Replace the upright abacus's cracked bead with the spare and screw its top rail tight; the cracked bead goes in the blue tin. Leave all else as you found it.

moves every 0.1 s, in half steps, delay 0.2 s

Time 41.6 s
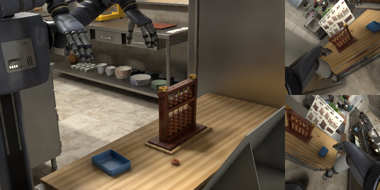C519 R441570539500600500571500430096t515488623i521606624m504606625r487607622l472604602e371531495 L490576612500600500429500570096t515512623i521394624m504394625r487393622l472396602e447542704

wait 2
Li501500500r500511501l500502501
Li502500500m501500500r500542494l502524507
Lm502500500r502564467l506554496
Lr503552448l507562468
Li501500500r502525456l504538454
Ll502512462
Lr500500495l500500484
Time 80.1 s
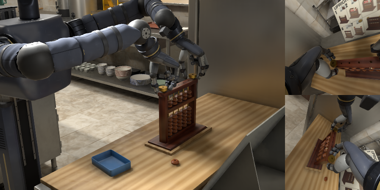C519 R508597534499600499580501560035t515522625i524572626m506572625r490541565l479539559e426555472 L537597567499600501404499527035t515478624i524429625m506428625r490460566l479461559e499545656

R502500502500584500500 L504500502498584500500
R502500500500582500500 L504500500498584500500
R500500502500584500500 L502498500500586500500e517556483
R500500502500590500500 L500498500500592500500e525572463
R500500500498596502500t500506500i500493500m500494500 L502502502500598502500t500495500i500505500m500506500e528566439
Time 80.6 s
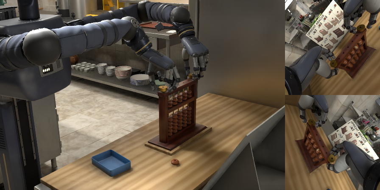C519 R508597534500600500597500478035t515522625i524572626m506572625r490541566l479539559e430548478 L537597567500600500461500592035t515478624i524429625m506428625r490460566l479461559e498552663

R500500502498604502500t500512500i500487500m500488500 L504504500500608502500t500489500i500511500m500512500
R500502502500600502500t500504500i500495500m500496500e545496585 L500504498500602500500t500489500i500511500
R498502500500566502500t500506499i499497499m500497499r500500499 L498500498500566500500t500501500i499500500m500500499
R496500502498514502500t501512496i499497498m500496497r500500497l501500498e505488520 L498498502500514500500t501497498i499500498m500499498r500500499l500499499
R496498502500452502500t501511497 L498500504502450498500t501490497i499502498m500501498r500500497l501500497
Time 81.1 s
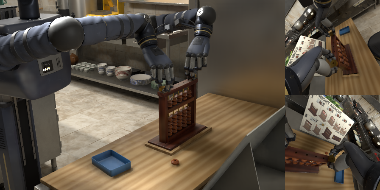C519 R509597534500600500544500410022t515527625i524563626m506566626r490541566l479539559e442544498 L537597567500600500550500587022t515472625i525435626m506436626r490460566l479461559e505565646

R496498500500410502500t501511497i499495498m500495498r500500497l501500497 L498500502502406498500t501493498i500502499m500502499e483490585
R496498498500398500500t500511497i499494498m500493498r500500497 L498498500500394500500t501496499r500500497l501500497
R498498498502400500500t500513497i499493499l501500497 L498498498498398500500t501496499i499503499m500504498r500500497l501500497
R498498498502406500500t499514496i499492498r500500497 L498498498498402498500t501494498i499504499m500505498
R498498500502410500500i499493498l500500498 L498498500500406498500t501492498i499504499m500505498r500500497l500500498e487470526
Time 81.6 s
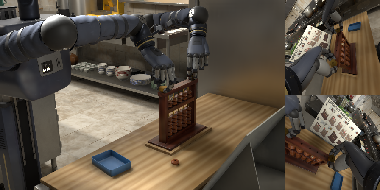C519 R508597534499600499571500430021t516529624i524564625m506566625r490541563l479539557e437543489 L537597568500600501516499599022t515470623i524434625m506434625r490460563l479461557e502564657

R498498498502412500500r500501497l500500498 L498498500500410500500i499504499r500500497l500500498
R500498498502412500500m500493497e471532461 L498498498500410500500t502490498i499506499m500506498
R500498498502412500500 L500498498500410500500r500499498l500499498e509484472
R500498498502412500500r500501498l500501499 L500498498500408500500
R502498498502412500500 L500498498500408500500t502489497m499507498r499499499
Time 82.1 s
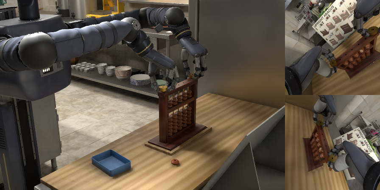C519 R508597534499600499599501516020t516530624i524564625m506565625r490541558l479539553e427551474 L537597568499600501428499569021t515470623i524434625m506435624r491460559l479461553e499558662

R502498498502410500500e516540509 L500498498500408498500r499499499l500499499
R502498498502406500500 L500500498500404500500
R502498500502402500500r499501499l500501499 L500500500502400500500e511480406
R502500502502396500500 L498502498502394502500t501489497r500499499l500499500e498450398
R502500502502390500500t499512497i499494499m500494498 L498502498502388502500t501490498m500505499e482422397
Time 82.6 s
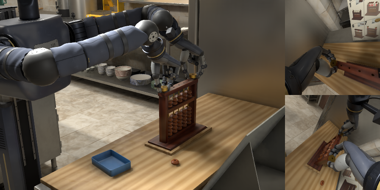C519 R508597534499600499554501584020t516530624i524564625m506565625r490542557l479540552e430562475 L537597567500600499401500490020t515470624i524435625m506436624r490459557l479459551e504554646

R502498502502416502500t499506498i499497499m500497499 L500498500502412500500t501496499i500502499m500502499e479436417
R502498502502456502500t499500500i500500499m500501500r501499500l500499501 L500498500502454500500t501501500i500499500m500500499r500501500l500501500e486468454
R500500504500516500500t500498500i500502500m500502500 L500500500500518502500t501502500i500498500m500499500e490472508
R500500502498574500500t499497500i500503500m500503500 L500500502500578502500t501503500i500497500m500497500
R498498500498602500500t500497500i500503500m500504500e435494412 L496498502500606500500t500503500i500496500m500496500
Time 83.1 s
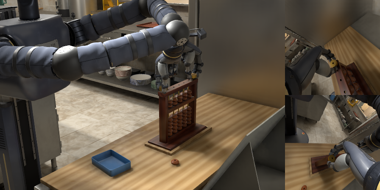C519 R509597534500600500480500598022t517528624i524565625m506566625r490542556l478541551e443564492 L537597567501600500438501422022t514471624i524434625m506435625r490458556l478458551e501541625

R498498502500606500500t499495500i500505500m500504500r500500503l501500502e433472424 L496498500500610500500t500503500
R498498504502602500500i499505500m500503500r500499503l501500503 L500500502500604500500i500498500m500497500r500501502l501500501
R498500502502594498500i499503500r499499507e455452464 L500500504500596500500t500502500i500498500r500501503l501501505
R500498502502586498500l500499505 L500500502498590502500t500502501m501498501r500498505l500500504
R498500500502584500500 L500500500498588502500r500500506l500501503
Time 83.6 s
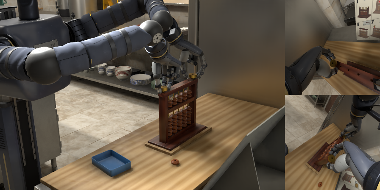C519 R508597534499600499560502580033t516523625i524571625m506571625r491541558l478540553e429560474 L537597567500600501400500497031t515476624i524430625m506430624r490459557l478459551e500540646

R498500500500584500500r500500502l500499504 L500500500498588500500t500501500l500500502
R500500502500584500500r500500502e515474522 L502500502498586500500r500502503
R502500502500584500500r500500502 L502500502498586500500r500500502l500500502
R502500502500584500500 L502500500498586500500r500500502
R500498500500584500500 L504500500498586500500l500500502e512542492
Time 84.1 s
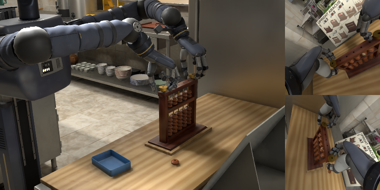C519 R508597534499600500599501514035t516522625i523572625m506571625r490540564l478539559e426547474 L537597568500600501430499571034t515478624i524428625m506429625r490460564l478460556e498549662

R500500502498588500500 L502498500500588502500e521566471
R502500500498592500500t499503500i500498500m500498500 L502500500500592502500t500498500i500501500m500503500l501501502e526574449
R502500502500598502500t499511500i500490500m500490500 L502504502500602500500t500490500i500510500m500511500
R500500500500606502500t500512500i500489500m500489500 L502502500500610500500t500489500i500511500m500512500
R498502500498580502500t500503500i500497500m500498500 L500498496498582500500t500490500i500510500m500502500
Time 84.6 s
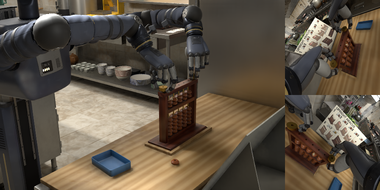C519 R508597534500600500583500445035t516522625i523572625m506571625r490540566l478539560e436541488 L537597567500600501496499600034t515478624i524428625m506429625r490460566l478460559e502563657

R498502502498538502500t501506498m500500499r500500499l501500499 L498500498500538500500t500500499i499498499m500500498l500500499
R496500502500478502500t502512496i499500499m500497498r500500497l501500497 L498500502502476500500t501493497i499499499m500501498r500500498l500499498
R498500500502422502500t502515495i499496498m500495497 L498500502502418500500t501488495i498502498m499505497r500500497l501500497e485494579
R498498498502398500500t501512496i499494498r500500497 L496498500500396498500t502489497i499504499r500500497l501499497
R498498498500400500500t501513497i500493499m500493498r500500497l501501497e449506420 L496498498500396498500t502489498i499507499m500508498r500500497
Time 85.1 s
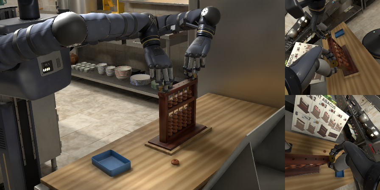C519 R509597534500600499536500407023t514528625i524566625m506566625r490540565l479539559e442542499 L537597567500600500556500583023t515473625i524434625m507435625r490460566l479461559e505566645

R498498498500404500500i500493499 L498498498498400500500r500500497l500500498
R500498500502408500500r500500497 L498498498498404500500t502489497m500507498r500500497l500500498
R500500500502410500500t500513496r500501497l500500498e460528445 L498498498498408498500t503488497r500500497l500500498e490470514
R500500498502410500500e465520457 L498498498500410498500
R500498500502412500500r500501497l500500498 L498498498500410500500r500499497l500499498e507482476
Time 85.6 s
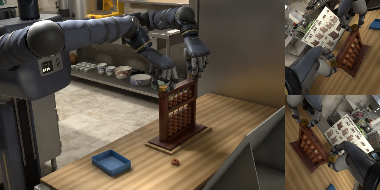C519 R508597534499600499595500469021t516530624i524565625m506565625r490540561l479540555e431546479 L537597568499600501469499595021t514471624i524435625m506436625r490460561l479460555e500562663

R500500500502414500500 L498498496500408500500
R500500498502412500500 L500498496500408498500
R500500498502412500500i499495498r500501499l500501499e514542504 L500498496500408498500r499499499l500499498
R502500498502410500500 L500498496500406498500
R502500500500404500500 L500498496502402498500
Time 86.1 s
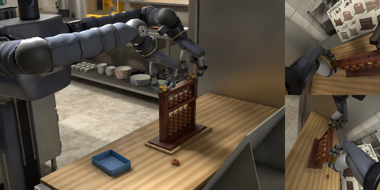C519 R508597534499600499587501549021t515529624i524564625m506565625r490541557l479540552e426555472 L537597568499600500408499539020t514471624i524435625m506436625r490459558l479459552e501556656

R502500500500398500500 L498500496502396500500r500499499e505462400
R502500500500392500500 L498500496502388500500e488426396
R500500502500402500500t500508498i499497499m500496499l500501500 L500498498502400498500t502492498i499503499m500504499e479424405
R498500502500438500500t499501500i500499500m500499500l500501500 L500498498502438498500t500499500i500501500m500501500r500500501e482454439
R500498502498490500500t499499500i500501500m500501500l500499500 L500498498500490500500t500502500i500499500m500499500r500501501e487468484
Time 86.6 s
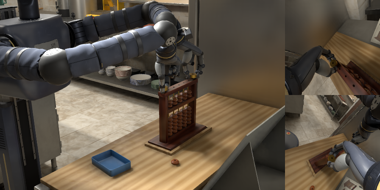C519 R509597534500600500507500600021t516529624i524565625m506565625r490542556l478541551e438563484 L537597567499600500419499442020t514471624i524435625m506436625r490458556l478458551e503547632

R500500500496554500500t499498500i500503500m500503500l500499500 L502498500500554500500t501503500i500498500m500498500e493474540
R498500498498594500500t499497500i500504500m500505500 L500498500500598500500t501504500i500496500m500497500
R496498498500604500500t500495500i500505500m500506500r500499502l501500501e433482418 L496500500500608500500t500505500i500495500m500495500r500500501l500501501
R498498502500602500500i500505500r500497503e438454438 L498500502498604500500t500504500i500496500r500501504l500501503
R500500502500594498500t500497500i500503500r500499506l501499505 L500500504498596500500l500501503
